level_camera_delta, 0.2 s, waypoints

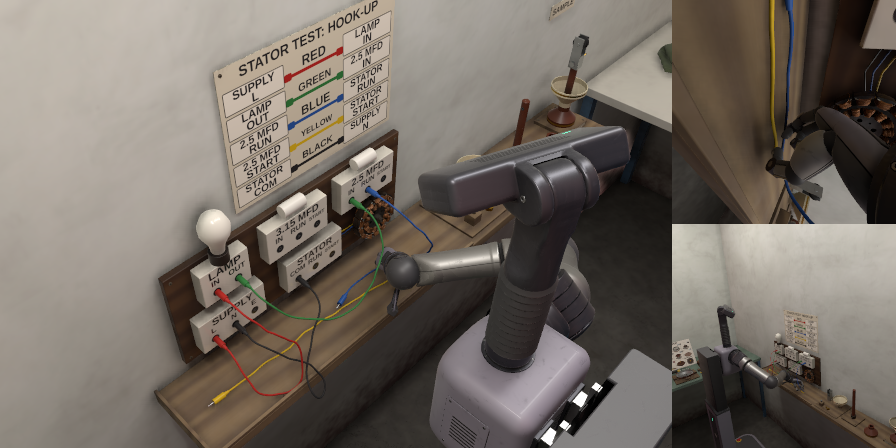R 131 1173 1058, 48 75 45, -71 4 70, 8, tips 15 25 91, 15 54 91, 5 36 63, -8 34 56. Base. Camera 1181, -1 70 72, 100 1 0

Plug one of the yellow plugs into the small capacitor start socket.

R508506507500500500499t500500500i500500501m500500500r500500500
